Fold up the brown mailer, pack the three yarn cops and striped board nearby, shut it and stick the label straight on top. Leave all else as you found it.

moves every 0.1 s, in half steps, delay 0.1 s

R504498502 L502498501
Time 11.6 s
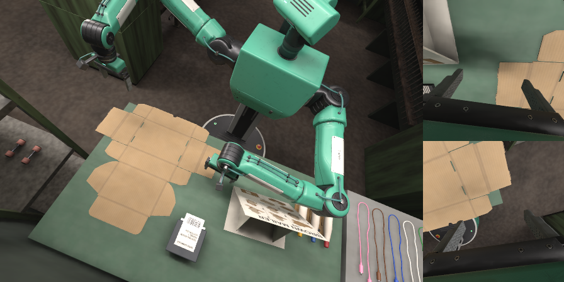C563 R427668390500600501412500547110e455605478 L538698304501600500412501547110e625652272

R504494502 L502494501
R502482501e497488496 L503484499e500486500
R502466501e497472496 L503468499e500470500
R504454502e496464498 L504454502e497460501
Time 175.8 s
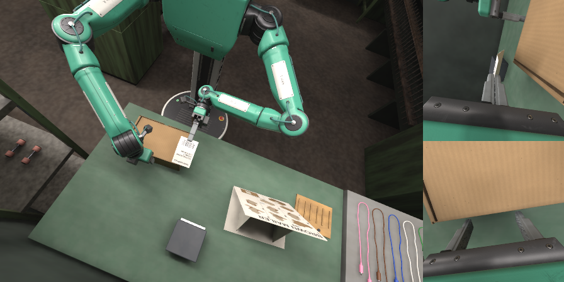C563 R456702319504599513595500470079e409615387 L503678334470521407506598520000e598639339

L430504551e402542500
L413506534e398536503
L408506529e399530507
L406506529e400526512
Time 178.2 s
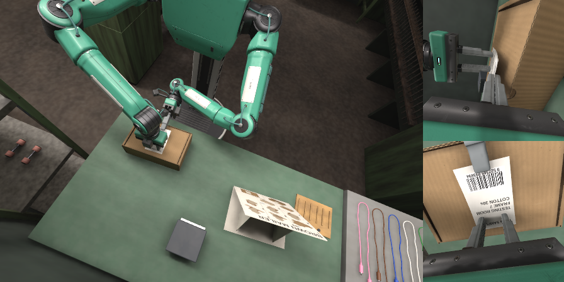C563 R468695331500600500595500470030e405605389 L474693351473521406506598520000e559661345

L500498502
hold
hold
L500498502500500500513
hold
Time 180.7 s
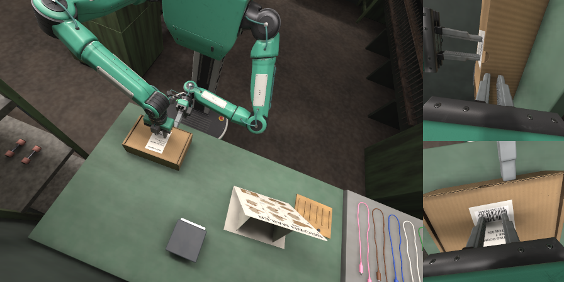C563 R473697346500600498595499469030e401603392 L486703359470520407506598519013e586688370

hold
hold
L497500497
R501490506504500499530 L509492512503500497540
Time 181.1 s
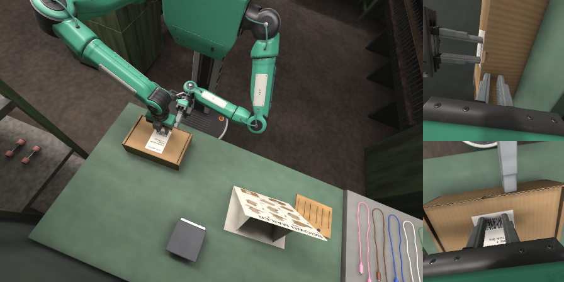C563 R474697351500600498595500469030e401602392 L486703359471520407506598519013e586688370

R499454504 L527478539509500496540e529520537
R489424498500498500500 L543472554517500494540e547534561
R476416501498494502500 L548476549525500492519e549530563
R452430505498490502500 L542484531529500491500e540522550
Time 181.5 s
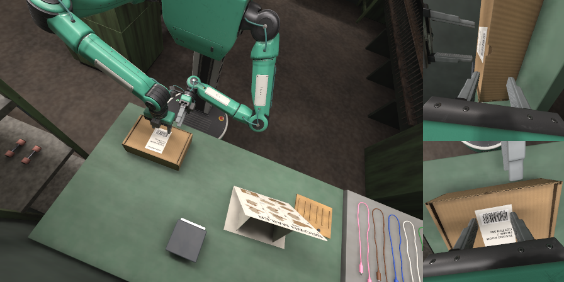C563 R473689351500600499595500470060e399597394 L491700365471528408509596526059e591692376

R423444505498484502500 L533492517527500492500e529512537
R406454509497480503500 L521496512519500494500
R400456512497478503500 L508498506509500496500
R402456512497478503500e438478571 L503498503
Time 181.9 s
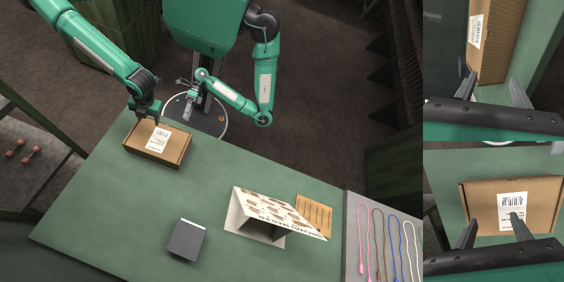C563 R459676351499600497598501480060e389590404 L499698370473546415514589544059e598695384

R402456512497480503500e445480572
R404456511495480503500e449486573
R402456512495478503500e451492575
R423464511497482503500
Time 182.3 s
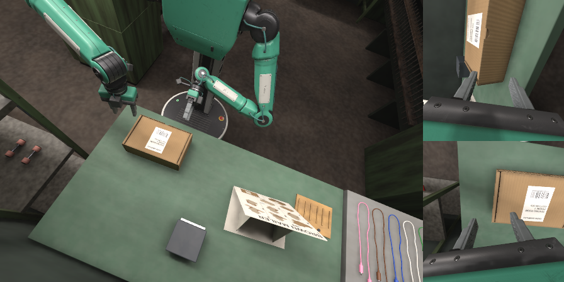C563 R438667353498600493600502496060e376586419 L499698370473547416514588545059e598695384

R464482506
hold
hold
R504500501
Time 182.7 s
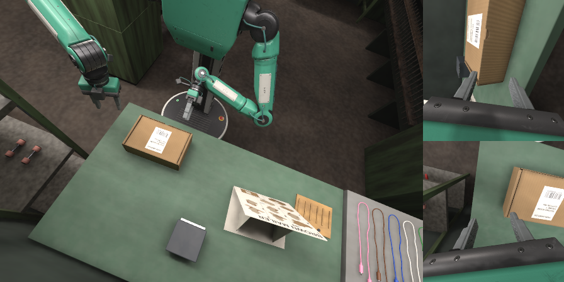C563 R427662354498600491600502504060e371585428 L499697370473547416515588545059e598695384

hold
hold
R504498501 L502500502
hold
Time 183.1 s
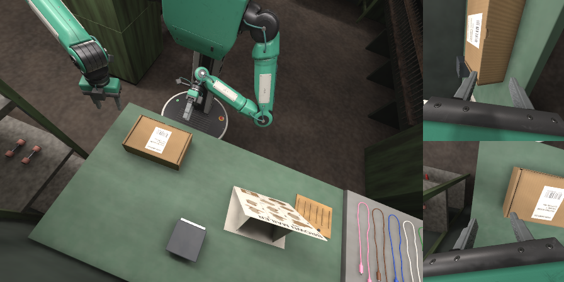C563 R428663354498600491600503504060e371585427 L499697370473547416514588545059e598695384

hold
hold
hold
hold
